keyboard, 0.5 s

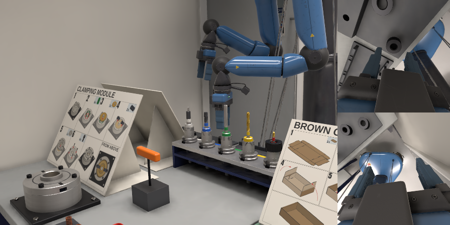R 153 193 1678, -18 98 -4, -24 -1 97, 94. L 193 344 1367, 0 100 0, 47 0 88, 52. Base. Camera 427, -1 21 98, 100 5 0

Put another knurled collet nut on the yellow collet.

L> d1 f40
